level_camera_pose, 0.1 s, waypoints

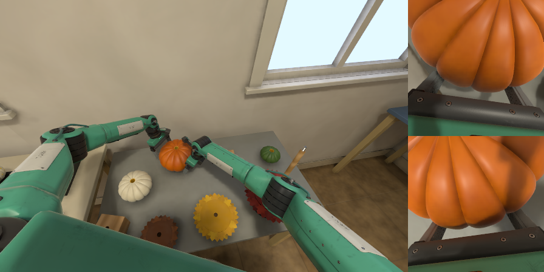R -69 751 499, -30 94 15, 50 2 87, 100. L -220 749 585, 30 94 -17, -48 0 -88, 100. Base. Camera 791, 0 73 69, 100 0 0
R483688375470594515550502587100 L445687396530594483452500412100 B500500500

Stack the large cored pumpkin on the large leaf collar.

R488665362470594519557501582099 L455665385532593483451501413099
